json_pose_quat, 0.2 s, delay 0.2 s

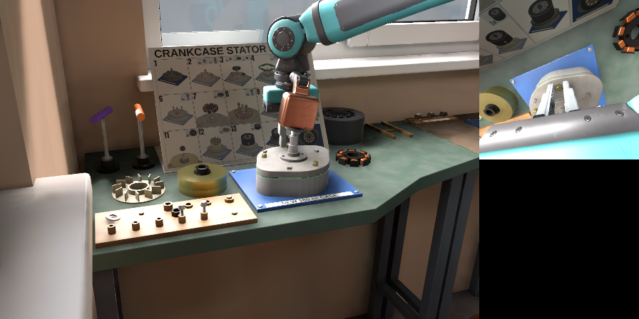R 637 -240 80, 0 0 -100, -96 -27 0, 17. Base. Camera 611 690 396, 14 -92 -36, -99 -14 -1
{"arm": {"position": [0.637, -0.240, 0.080], "rotation": [0.001, -0.798, 0.603, 0.001], "gripper": 0.017}, "base": [0.000, 0.000, 0.000]}

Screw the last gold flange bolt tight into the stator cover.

{"arm": {"rotation": [0.001, -0.816, 0.578, 0.002], "gripper": 0.000}}
